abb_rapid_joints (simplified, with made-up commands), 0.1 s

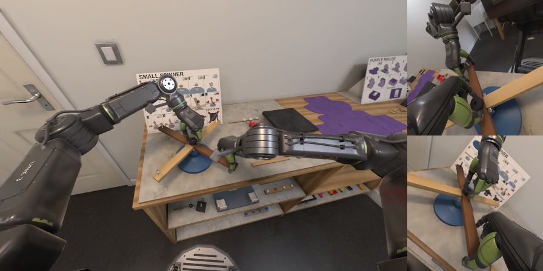R joints 86 40 -87 130 53 -78 70, 412 -59 100, 0 1 -100, 92 38 1, 50, tips 15 2 125, 15 91 126, 6 44 74, -10 40 66, -21 39 60. L joints 85 28 -78 75 119 -85 -70, 486 68 123, -1 0 -100, 46 89 -1, 18, tips 16 -25 124, 15 -70 125, 6 -45 63, -10 -42 56, -22 -42 51. Torso joints 383. Base. Head 3 44. Camera 106 4 516, 72 4 -69, 5 -100 0
T_ROB_R: MoveAbsJ [86.2,39.7,-87.2,129.7,53.0,-78.2,70.5], v10, fine, tool0;
T_ROB_R: g_MoveTo 50.1;
T_ROB_R: Set_thumb [15.2,2.4,124.7];
T_ROB_R: Set_index [15.1,91.4,125.6];
T_ROB_R: Set_middle [6.2,43.6,74.4];
T_ROB_R: Set_ring [-9.8,40.4,66.3];
T_ROB_R: Set_little [-21.5,38.8,60.2];
T_ROB_L: MoveAbsJ [85.4,27.9,-78.5,74.6,118.7,-85.3,-70.2], v10, fine, tool0;
T_ROB_L: g_MoveTo 17.9;
T_ROB_L: Set_thumb [15.7,-24.9,124.1];
T_ROB_L: Set_index [14.6,-70.3,125.2];
T_ROB_L: Set_middle [6.4,-45.2,62.8];
T_ROB_L: Set_ring [-9.8,-41.7,56.1];
T_ROB_L: Set_little [-21.9,-41.9,50.8];
Set_torso [382.8];
Set_base [0.0,0.0,0.0];
Set_head [3.0,43.5];

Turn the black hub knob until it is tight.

T_ROB_R: g_MoveTo 49.9;
T_ROB_R: Set_thumb [15.2,1.9,123.9];
T_ROB_R: Set_index [15.3,91.5,125.0];
T_ROB_R: Set_middle [6.2,43.6,74.9];
T_ROB_R: Set_ring [-9.8,40.4,66.4];
T_ROB_R: Set_little [-21.3,38.8,60.2];
T_ROB_L: MoveAbsJ [85.0,32.6,-78.6,82.3,115.1,-76.6,-56.8], v400, fine, tool0;
T_ROB_L: g_MoveTo 25.9;
T_ROB_L: Set_thumb [15.7,-17.9,124.1];
T_ROB_L: Set_index [14.7,-77.3,125.2];
T_ROB_L: Set_middle [6.4,-44.2,67.8];
T_ROB_L: Set_ring [-9.8,-40.7,58.1];
T_ROB_L: Set_little [-21.9,-40.9,51.8];
Set_base [0.0,-0.1,0.0];
